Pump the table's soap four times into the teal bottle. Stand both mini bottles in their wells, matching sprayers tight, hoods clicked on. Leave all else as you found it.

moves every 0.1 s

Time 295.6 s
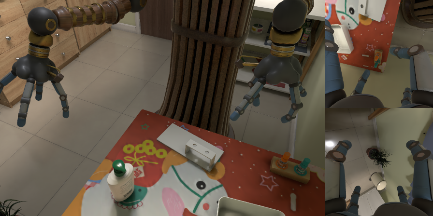C544 R393640398471587459407465491195t500390679i610500679m500609679r390500679e473592511 L587633390505597476456524587091t500555679i647500657m500445679r354500658e635579496

L491490510t500499500
hold
L499500501500500500500
L500500501
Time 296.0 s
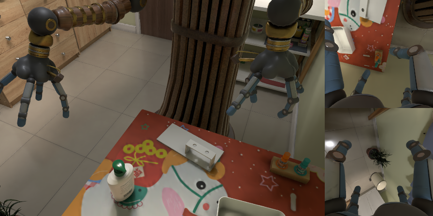C544 R393640398471587459407465491195t500390679i610500679m500609679r390500679e473592511 L585632392505597474456525586090t500555679i647500657m500445679r354500658e637578497

hold
hold
hold
hold
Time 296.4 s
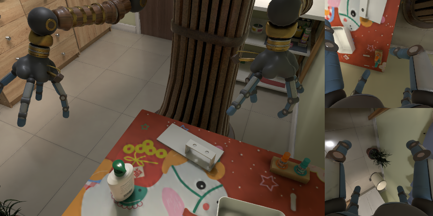C544 R393640398471587459407465491195t500390679i610500679m500609679r390500679e473592511 L585632392505597474456525586090t500555679i647500657m500445679r354500658e637578497

hold
hold
hold
hold
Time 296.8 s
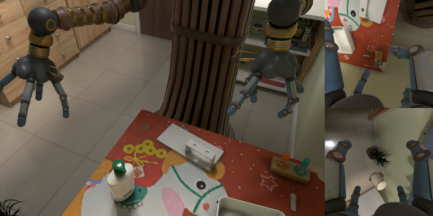C544 R393640398471587459407465491195t500390679i610500679m500609679r390500679e473592511 L585632392505597475456525586090t500555679i647500657m500445679r354500658e637578497

hold
hold
hold
hold
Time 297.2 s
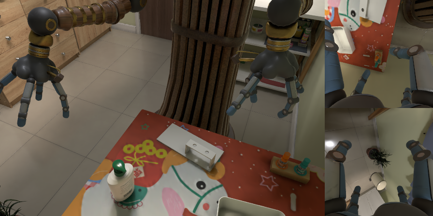C544 R393640398471587459407465491195t500390679i610500679m500609679r390500679e473592511 L585632392505597475456525586090t500555679i647500657m500445679r354500658e637578497

hold
hold
hold
hold
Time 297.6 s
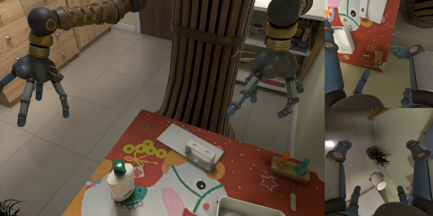C544 R393640398471587459407465491195t500390679i610500679m500609679r390500679e473592511 L585632392505597475456525586090t500555679i647500657m500445679r354500658e637578497

done
